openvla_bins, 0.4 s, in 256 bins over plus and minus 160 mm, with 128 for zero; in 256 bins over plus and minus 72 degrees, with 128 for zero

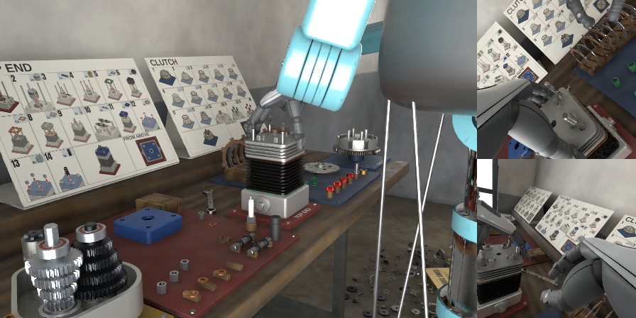R 134 -132 1097, -13 95 -27, -98 -16 -9, 21, tips 15 29 125, 21 65 125, 4 65 125. L 86 -38 952, 2 97 23, 80 13 -59, 96, tips 19 4 125, 21 -115 119, 3 -104 126. Base. Camera 340, -1 -97 -23

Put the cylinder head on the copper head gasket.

128 128 128 128 128 128 55 128 128 128 128 128 128 128 128 128 128 129 129 128 128 128 227 129 145 126 128 127 127 127 106 129 128 128 128
